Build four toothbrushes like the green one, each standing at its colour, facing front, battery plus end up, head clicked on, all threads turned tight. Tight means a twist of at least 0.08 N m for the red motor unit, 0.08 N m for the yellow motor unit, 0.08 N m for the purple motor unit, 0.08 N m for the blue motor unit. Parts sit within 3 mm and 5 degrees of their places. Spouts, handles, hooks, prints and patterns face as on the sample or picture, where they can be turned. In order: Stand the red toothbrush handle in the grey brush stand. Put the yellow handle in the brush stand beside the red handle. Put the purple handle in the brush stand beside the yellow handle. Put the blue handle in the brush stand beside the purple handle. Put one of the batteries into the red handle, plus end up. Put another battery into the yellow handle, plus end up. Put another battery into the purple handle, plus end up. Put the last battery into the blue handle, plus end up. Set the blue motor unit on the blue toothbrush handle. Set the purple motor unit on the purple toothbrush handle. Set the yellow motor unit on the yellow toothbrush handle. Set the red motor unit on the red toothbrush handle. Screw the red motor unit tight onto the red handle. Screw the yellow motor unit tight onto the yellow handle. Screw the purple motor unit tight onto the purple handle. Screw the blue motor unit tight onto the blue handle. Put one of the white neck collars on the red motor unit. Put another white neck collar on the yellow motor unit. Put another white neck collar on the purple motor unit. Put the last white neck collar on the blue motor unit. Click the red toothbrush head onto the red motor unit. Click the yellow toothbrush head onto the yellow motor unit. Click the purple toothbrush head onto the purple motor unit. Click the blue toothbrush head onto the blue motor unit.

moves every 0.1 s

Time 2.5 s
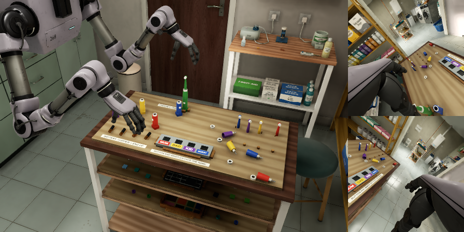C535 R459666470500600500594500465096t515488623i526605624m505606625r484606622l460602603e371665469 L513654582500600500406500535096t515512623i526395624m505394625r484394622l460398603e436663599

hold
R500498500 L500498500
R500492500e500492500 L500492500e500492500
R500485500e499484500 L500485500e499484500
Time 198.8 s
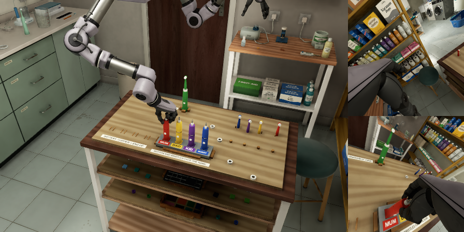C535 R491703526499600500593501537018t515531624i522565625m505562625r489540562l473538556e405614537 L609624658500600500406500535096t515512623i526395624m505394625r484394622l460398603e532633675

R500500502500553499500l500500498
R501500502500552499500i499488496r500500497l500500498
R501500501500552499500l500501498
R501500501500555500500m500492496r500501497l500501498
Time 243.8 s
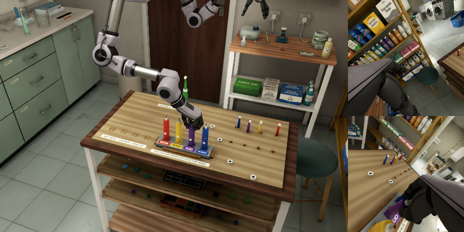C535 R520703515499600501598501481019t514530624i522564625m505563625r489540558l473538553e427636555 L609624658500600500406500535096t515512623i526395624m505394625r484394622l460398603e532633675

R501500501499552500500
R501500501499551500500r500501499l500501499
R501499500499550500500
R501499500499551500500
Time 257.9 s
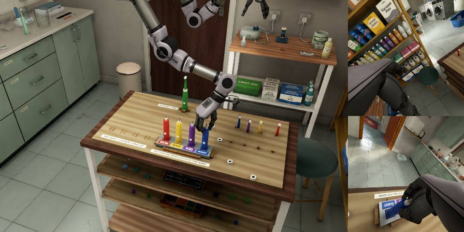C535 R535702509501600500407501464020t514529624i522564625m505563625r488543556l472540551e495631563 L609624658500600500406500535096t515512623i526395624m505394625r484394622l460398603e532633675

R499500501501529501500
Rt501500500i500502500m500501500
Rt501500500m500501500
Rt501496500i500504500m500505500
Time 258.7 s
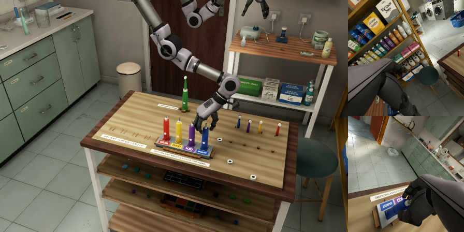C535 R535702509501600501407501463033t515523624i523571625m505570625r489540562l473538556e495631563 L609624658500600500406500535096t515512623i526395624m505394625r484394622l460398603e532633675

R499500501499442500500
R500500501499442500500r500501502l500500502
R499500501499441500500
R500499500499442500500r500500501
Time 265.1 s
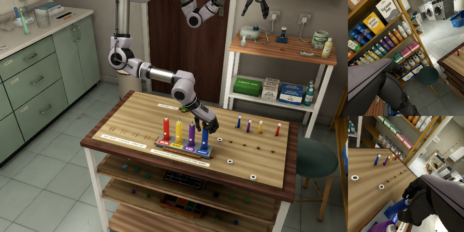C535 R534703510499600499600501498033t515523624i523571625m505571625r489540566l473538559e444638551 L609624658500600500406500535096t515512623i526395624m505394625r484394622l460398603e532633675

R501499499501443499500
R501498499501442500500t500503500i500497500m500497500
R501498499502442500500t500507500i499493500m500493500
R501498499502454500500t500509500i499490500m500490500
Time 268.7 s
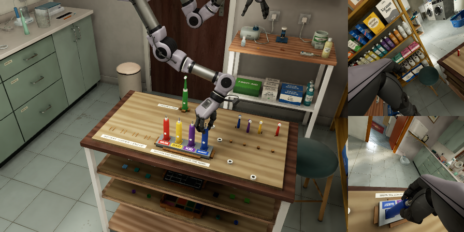C535 R535703510500600499413500451018t511530624i522562625m505564625r488543555l472540551e492633566 L609624658500600500406500535096t515512623i526395624m505394625r484394622l460398603e532633675

R500500500500500500500t509521493
hold
Rt511522493i499491497m500488495
hold
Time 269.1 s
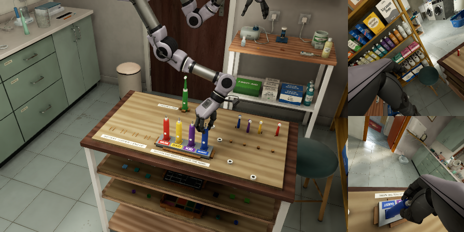C535 R535703510500600499413500450018t512530624i522562625m505564626r488543555l472540551e492633566 L609624658500600500406500535096t515512623i526395624m505394625r484394622l460398603e532633675

hold
Rt510521493m500489496
Rt505510498i500496499m500495498
R500499500t499500500i500501500m500500501
Rt500499500m500501500
Ri500501500
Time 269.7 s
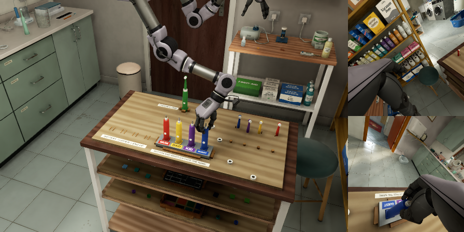C535 R535703510500600499413500450022t511528624i522564626m505565626r488543555l472540551e492633566 L609624658500600500406500535096t515512623i526395624m505394625r484394622l460398603e532633675

Rt501500500i500501500m500501499
Rt501499500i500502500m500501500
Rt501495500i501506500m500505500r500499501l500500501
Rt502492500i501508500m500508500r500499505l500499504
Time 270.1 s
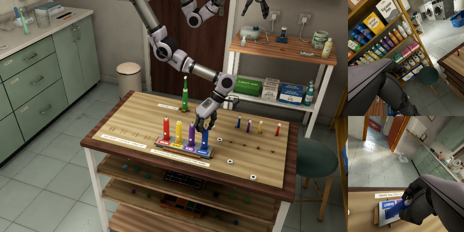C535 R535703510500600499413500450029t512525624i522568626m505569626r488542556l472540552e492633566 L609624658500600500406500535096t515512623i526395624m505394625r484394622l460398603e532633675

Rt502493500i501508500r500498507l501498505
Rt502496500r500498507l501498506
Rr500499505
R500497500r500500503l500500503
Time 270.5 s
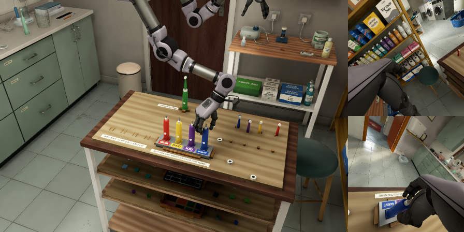C535 R535703510500600499413500451040t514519624i523574626m505574626r489540564l473537558e492633566 L609624658500600500406500535096t515512623i526395624m505394625r484394622l460398603e532633675

R500484500r500500502
R500469500
R499461500
R499463500
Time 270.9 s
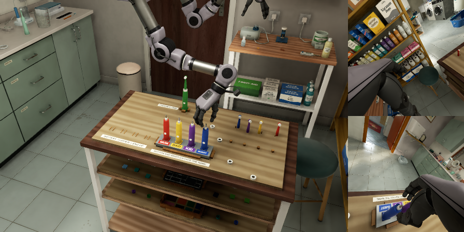C535 R535690510501600499413500450040t514519624i523574626m505574626r489540566l473538559e489635566 L609624658500600500406500535096t515512623i526395624m505394625r484394622l460398603e532633675

R500477500
R500491500
R500499501
hold
hold
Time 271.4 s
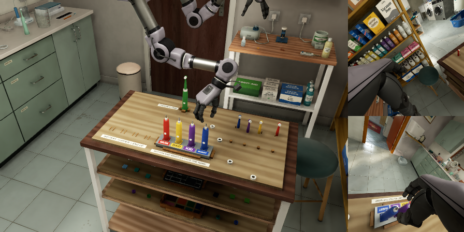C535 R535686510500600499413500451040t514519624i523574626m505574626r489540566l473538559e489635566 L609624658500600500406500535096t515512623i526395624m505394625r484394622l460398603e532633675

Rt500497501i500504501m500496498
Rt500487502i501514502m500482487
Rt500477500i502524500m500472469
Rt501474498i503524498m500478460
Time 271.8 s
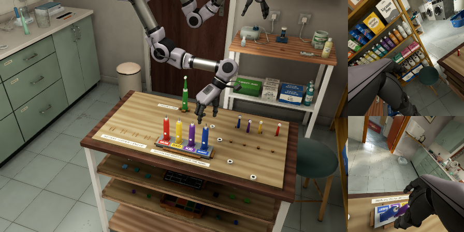C535 R535686510500600499413500451055t514502626i525594627m505549602r489540566l473538559e489635566 L609624658500600500406500535096t515512623i526395624m505394625r484394622l460398603e532633675

Rt501481497m500489468
Rm500497482
Rm500499491
hold
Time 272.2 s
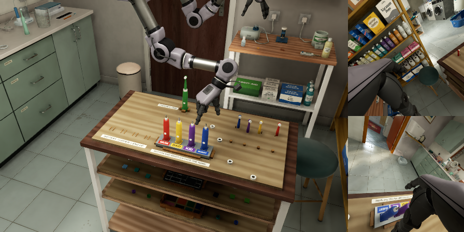C535 R535686510500600499413500450071t515488623i526604625m505543575r489540566l473538559e489635566 L609624658500600500406500535096t515512623i526395624m505394625r484394622l460398603e532633675

R500501500500499500500t500506501i500498500
R504502501500495500500t500510501i500495501
R508504503500490500500t499512501i499493501
R512506504500486500500t500511499i499491500
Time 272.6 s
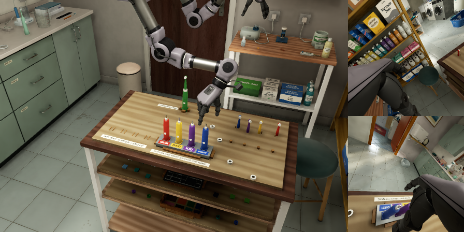C535 R538687510500600500418500442056t515499624i525598626m505543574r489540566l473538559e489635568 L609624658500600500406500535096t515512623i526395624m505394625r484394622l460398603e532633675

R514508505500482500500t500510494i499490499
R515508506500480500500t500510490i499490495
R515509507500480500500t500510486i499490490
R515509506499480500500t500510489i499490487
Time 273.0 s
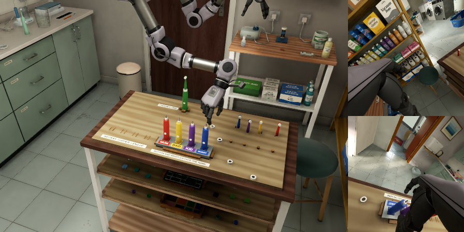C535 R544691513500600500437500422034t515514612i524582618m505543574r489540566l473538559e489636572 L609624658500600500406500535096t515512623i526395624m505394625r484394622l460398603e532633675

R515509507499480499500t500510494i499491489
R514510508500480500500t500504498i499491494
R514510508500480500500t500504500i500497498
R514510508500480500500t500502500i500497500
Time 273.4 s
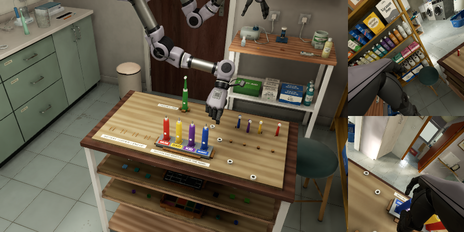C535 R550695516500600500462499408023t515521608i523573610m505543574r489540566l473538559e488637576 L609624658500600500406500535096t515512623i526395624m505394625r484394622l460398603e532633675

R513510508500480499500i500498500
R512510508500480499500t501505499i500494498m500500498r500500498l500500499
R512510509500480499500t500499500i500499500m500501500r500500501l500500501
R512511511500480500500t500503499i500496499m500500499r500500499l500500499
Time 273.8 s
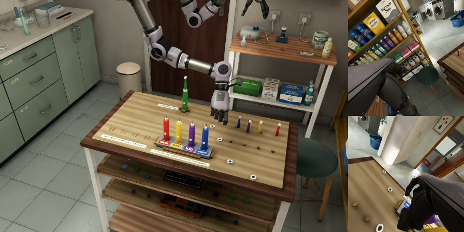C535 R555699519500600500489500401019t516523608i523570609m505544574r489540565l473538559e485638579 L609624658500600500406500535096t515512623i526395624m505394625r484394622l460398603e532633675

R510511511500480500500t500498501i500502501m500500501r500500501l500500501
R509512511500480499500
R508511511500480499500
R506512513500480500500t500499500
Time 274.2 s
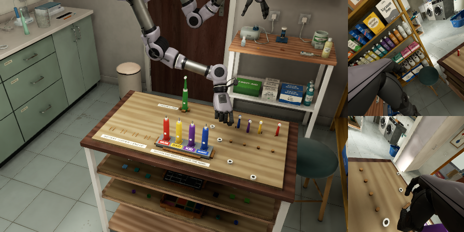C535 R558704524500600500518500402020t516522609i523571610m505544574r489540566l473538560e482639582 L609624658500600500406500535096t515512623i526395624m505394625r484394622l460398603e532633675

R506512513500480500500
R504513514500480500500
R503512514500480499500
R502512514500480499500
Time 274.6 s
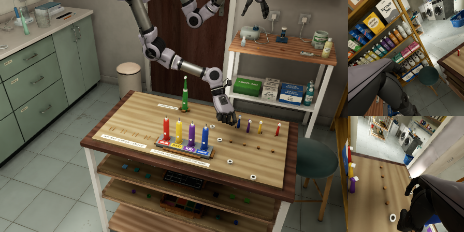C535 R560709530500600500545500411021t516522609i523571610m505544574r489540566l473538560e478641585 L609624658500600500406500535096t515512623i526395624m505394625r484394622l460398603e532633675

R500512514500480499500
R499511514500480500500
R498512515500480500500
R497511514500480500500
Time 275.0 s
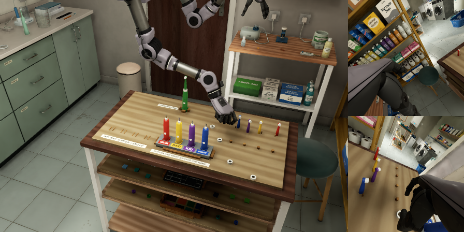C535 R560714536500600500569500427021t516522609i523571610m505544574r489540566l473538560e473642586 L609624658500600500406500535096t515512623i526395624m505394625r484394622l460398603e532633675

R496511514500481500500
R495511514500480500500
R495511514501480500500
R494511514501480500500
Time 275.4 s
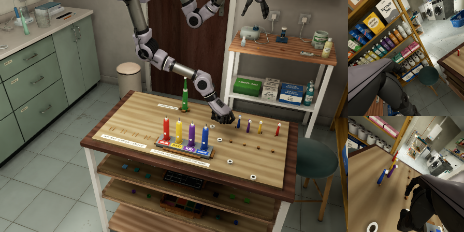C535 R558718542500600500586500449021t516522609i523571610m505544574r489540566l473538560e469643587 L609624658500600500406500535096t515512623i526395624m505394625r484394622l460398603e532633675

R494510514500480500500
R492511514500480500500
R492510513500480500500
R493510512500480500500
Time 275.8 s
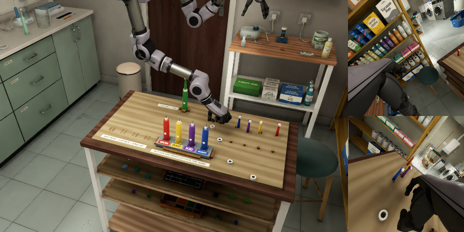C535 R555722547500600500597500476021t516522609i523571610m505544574r489540566l473538560e466643587 L609624658500600500406500535096t515512623i526395624m505394625r484394622l460398603e532633675

R492510513500479500500
R492511513500479500500
R492511513500480500500
R494510510500483500500
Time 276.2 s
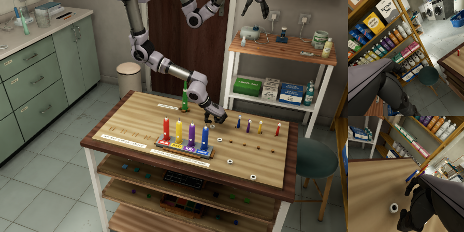C535 R552727553500600500600500504021t516522609i523571610m505544574r489540566l473538560e464644585 L609624658500600500406500535096t515512623i526395624m505394625r484394622l460398603e532633675

R494509508500485500500
R497506505501491500500
R498503503501495501500
hold
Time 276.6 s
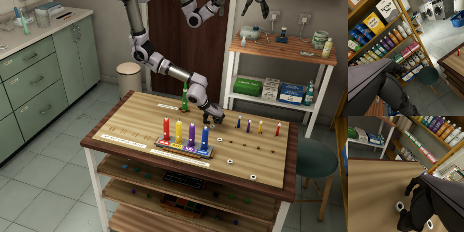C535 R550729555500600500599500516021t516522609i523571610m505544574r489540566l473538560e464644582 L609624658500600500406500535096t515512623i526395624m505394625r484394622l460398603e532633675

hold
hold
R500506500
R499512500499500499500t500502500i500498500
R499515500t500506500i500495500
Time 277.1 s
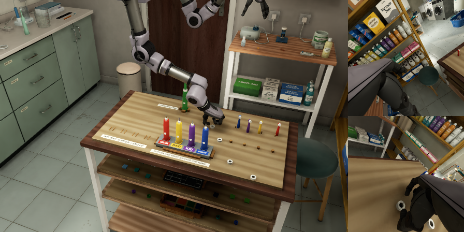C535 R550731555500600500599500516020t516522609i523571610m505544574r489540566l473538560e465644582 L609624658500600500406500535096t515512623i526395624m505394625r484394622l460398603e532633675

R499513501t500509500i499492500
R500509500t500510500i499490500
R500506500i499490500
R500504500t499500500i500499500
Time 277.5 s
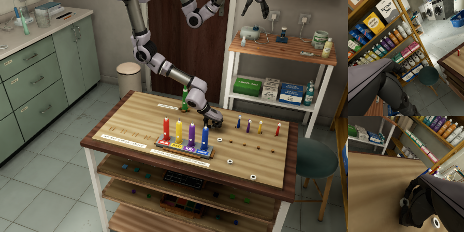C535 R550735555501600500599499516007t516531609i522562610m505544574r489540566l473538560e467643581 L609624658500600500406500535096t515512623i526395624m505394625r484394622l460398603e532633675

Rt500496499i500498498m500500499l500500499
R499504500t501500497i500495496m500500497r500500497l500500497
Rt501504497i499493496
Ri500495498m500500497r500500497l500500497
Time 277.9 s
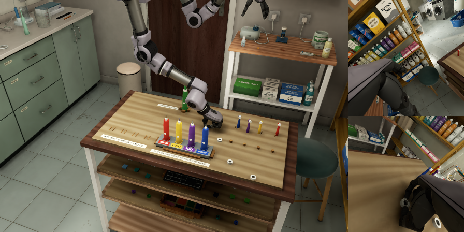C535 R550736555500600500599500516009t516528607i522560608m505544572r489540563l473538557e468643581 L609624658500600500406500535096t515512623i526395624m505394625r484394622l460398603e532633675

Rt501508498i500493498m500500497r500500497l500500498
Rm500500497l500500498
Ri499492498m500500497r500500497l500500498
Rm500500497r500501497l500500498
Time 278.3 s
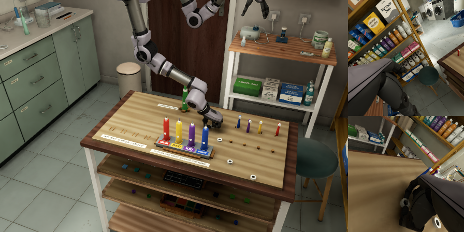C535 R550736555501600500599499516008t515529608i522560609m505544568r489540560l473538555e468643581 L609624658500600500406500535096t515512623i526395624m505394625r484394622l460398603e532633675

hold
R499499500m500500497r500501498l500501498
R499489500
R498478499500499501500m500501497r500501498l500501498
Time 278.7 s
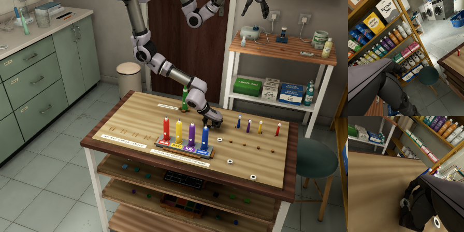C535 R550735555500600499599500516008t515529608i522559610m505544565r488541557l473539552e467643581 L609624658500600500406500535096t515512623i526395624m505394625r484394622l460398603e532633675

R488471494500493500500
R476470488500486500500
R466471483500481501500r500501499l500501499
R465473483501480501500
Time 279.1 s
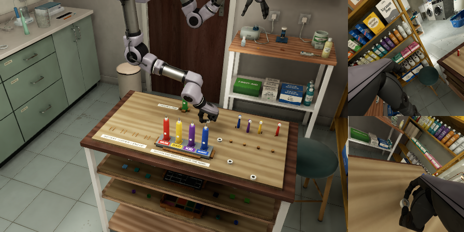C535 R542723550500600499595500532009t515529608i522559610m505545563r488543556l472539551e455644578 L608624658500600500406500535096t515512623i526395624m505394625r484394622l460398603e532633675

R465475483501481500500
R464476483501481500500
R464476482501481501500
R464477482501481501500
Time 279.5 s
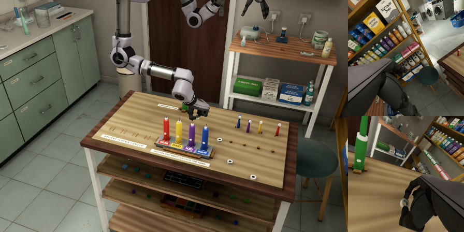C535 R527712544500600499583500556009t515529608i522559610m505545563r488543555l472540550e441642565 L609624658500600500406500535096t515512623i526395624m505394625r484394622l460398603e532633675

R463477481500481500500
R463478482500481500500
R463478482501481501500
R463478481501481501500
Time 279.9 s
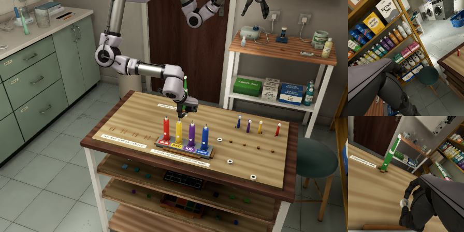C535 R512703536500600499565501576009t515529608i522559610m505545563r488543555l472540550e429635550 L609624658500600500406500535096t515512623i526395624m505394625r484394622l460398603e532633675

R462479480501481501500
R463481481501481500500
R467485484501483500500
R472489486500487501500
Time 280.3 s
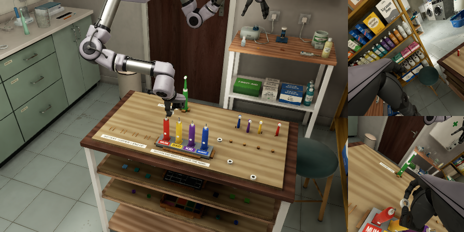C535 R497695529500600500542500591009t515529608i522559610m505545563r488543555l472540550e419621533 L609624658500600500406500535096t515512623i526395624m505394625r484394622l460398603e532633675

R483494492500492501500
R492498496500496500500
R497501499
hold
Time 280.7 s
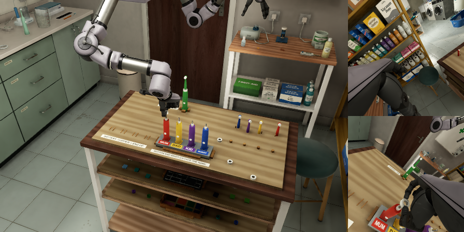C535 R492693527500600499535501594009t515529608i522559610m505545563r488543555l472540550e417616529 L609624658500600500406500535096t515512623i526395624m505394625r484394622l460398603e532633675

hold
R501500500
hold
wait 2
R500501500502500501500i499492496
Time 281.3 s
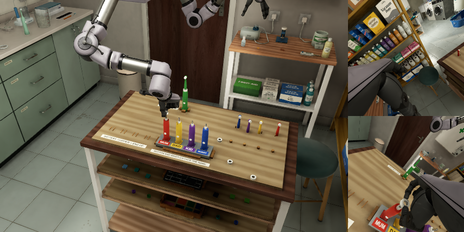C535 R492693526500600500535500594009t515529608i522559610m505545563r488543555l472540550e417616529 L609624658500600500406500535096t515512623i526395624m505394625r484394622l460398603e532633675

R501503499505500501500
R502505499506500500500
R502506499
R500506500
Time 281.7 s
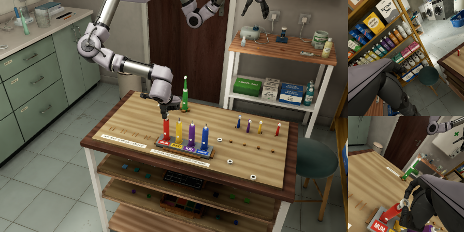C535 R493695526499600506535495593009t515529608i522559610m505545563r488543555l472540550e420618530 L609624658500600500406500535096t515512623i526395624m505394625r484394622l460398603e532633675

R500506500
R500506500
R500506500
R500506500
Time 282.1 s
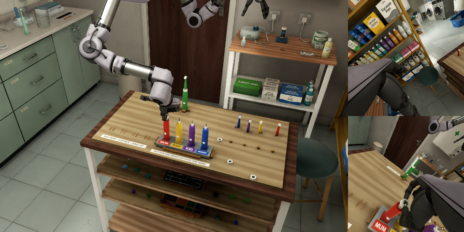C535 R493698526499600506535495593009t515529608i522559610m505545563r488543555l472540550e421620531 L609624658500600500406500535096t515512623i526395624m505394625r484394622l460398603e532633675

R500506500
R500506500
R500506500
R500506500
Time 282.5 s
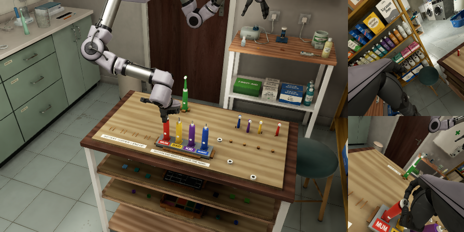C535 R493700526499600506535495593009t515529608i522559610m505545563r488543555l472540550e422622533 L609624658500600500406500535096t515512623i526395624m505394625r484394622l460398603e532633675

R500506500
R500506500
R500505500
hold
